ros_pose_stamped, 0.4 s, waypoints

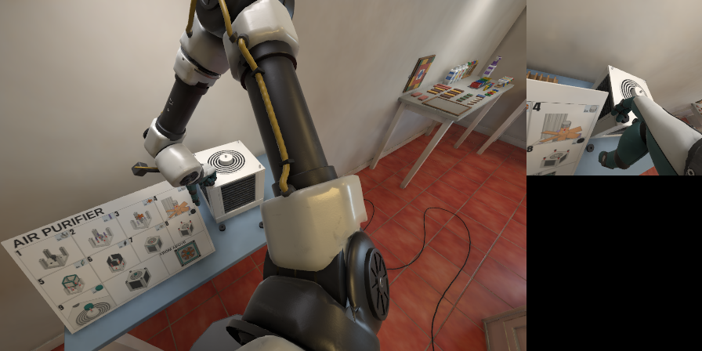R 399 -383 228, 1 -1 -100, 45 -89 1, 65, tips 15 4 124, 24 88 126, 7 80 124, -10 40 66, -21 39 60. Base. Head -64 42. Camera 42 -75 703, 31 -67 -68, -90 -44 3
pose: {position: {x: 0.3988, y: -0.3832, z: 0.2282}, orientation: {x: 0.973, y: 0.232, z: 0.001, w: 0.006}}
gripper: {position: 0.0650}
thumb: {thumb_x: 0.0147, thumb_y: 0.0043, thumb_z: 0.1239}
index: {index_x: 0.0238, index_y: 0.0881, index_z: 0.1258}
middle: {middle_x: 0.0069, middle_y: 0.0805, middle_z: 0.1243}
ring: {ring_x: -0.0098, ring_y: 0.0399, ring_z: 0.0661}
little: {little_x: -0.0214, little_y: 0.0393, little_z: 0.0599}
base: {forward: 0.0000, left: 0.0000, turn_left: 0.000}
head: {pan: -1.115, tilt: 0.734}

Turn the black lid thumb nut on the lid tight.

pose: {position: {x: 0.3872, y: -0.4141, z: 0.2243}, orientation: {x: 0.972, y: 0.233, z: 0.001, w: 0.002}}
gripper: {position: 0.0723}
index: {index_x: 0.0236, index_y: 0.0882, index_z: 0.1259}
middle: {middle_x: 0.0069, middle_y: 0.0948, middle_z: 0.1258}
ring: {ring_x: -0.0099, ring_y: 0.0398, ring_z: 0.0661}
little: {little_x: -0.0208, little_y: 0.0394, little_z: 0.0591}
base: {forward: 0.0003, left: -0.0002, turn_left: 0.000}
head: {pan: -1.113, tilt: 0.733}
